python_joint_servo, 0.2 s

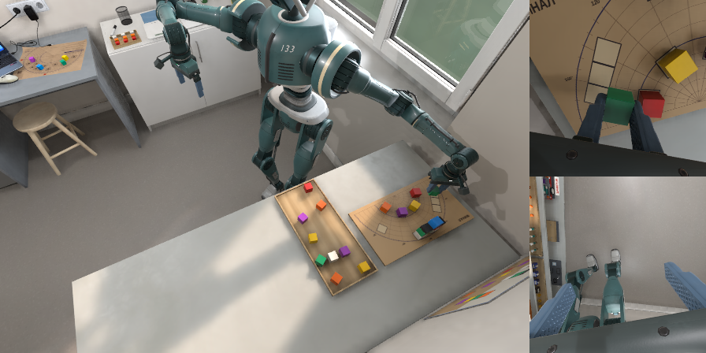R joints 103 62 -87 127 -76 98 -114, 348 -229 355, 0 0 -100, 0 -100 0, 110. L joints -52 26 78 73 56 -87 -38, -98 676 71, 1 0 -100, 61 -80 1, 29. Torso joints 484. Base. Camera 763 606 1050, -37 -40 -83, -70 72 -3
right.servo_j([1.798, 1.078, -1.516, 2.212, -1.330, 1.707, -1.987])
right.gripper.move(0.110)
left.servo_j([-0.901, 0.460, 1.355, 1.279, 0.980, -1.511, -0.666])
left.gripper.move(0.029)
torso.move(0.484)
base.move(0.000, 0.000, 0.000)

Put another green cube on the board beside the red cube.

left.servo_j([-0.898, 0.483, 1.351, 1.145, 0.987, -1.441, -0.791])
left.gripper.move(0.019)
